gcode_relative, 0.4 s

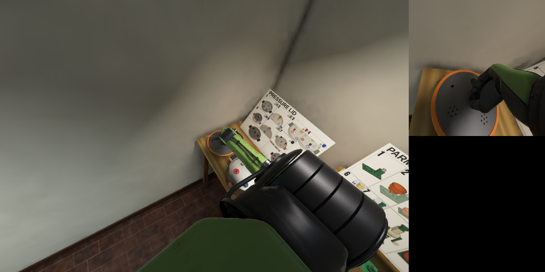R 462 -451 58, 2 -1 -100, 71 -71 2, 15, tips 15 27 124, 24 56 125, 5 57 125, -10 42 57. Base. Head -37 54. Camera 108 -45 842, 46 -35 -81, -61 -80 0

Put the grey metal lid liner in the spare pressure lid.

G91 G1 X-2.2 Y-9.2 Z44.8 A-1.0 B-6.2 C0.0 S0.2
M100 (ring) -1.0 1.3 -1.2
